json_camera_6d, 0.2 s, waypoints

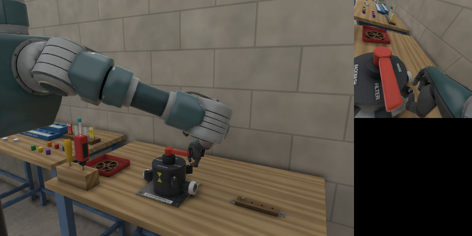R 61 198 1031, -20 95 23, -25 -28 93, 10, tips 17 28 107, 18 64 108, 6 43 71, -10 41 61, -22 41 55. Base. Camera 538, -1 -97 -24
{"arm": {"position": [0.061, 0.198, 1.031], "rotation": [-0.945, -0.130, -0.299, -0.255, -0.280, 0.926], "gripper": 0.010, "thumb": [0.017, 0.028, 0.107], "index": [0.018, 0.064, 0.108], "middle": [0.006, 0.043, 0.071], "ring": [-0.010, 0.041, 0.061], "little": [-0.022, 0.041, 0.055]}, "base": [0.000, 0.000, 0.000]}

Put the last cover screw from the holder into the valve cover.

{"arm": {"position": [0.061, 0.198, 1.031], "rotation": [-0.945, -0.130, -0.299, -0.255, -0.279, 0.926], "gripper": 0.010, "thumb": [0.017, 0.028, 0.107], "index": [0.018, 0.064, 0.108], "middle": [0.006, 0.043, 0.073], "ring": [-0.010, 0.041, 0.063], "little": [-0.022, 0.041, 0.056]}, "base": [0.000, 0.000, 0.000]}
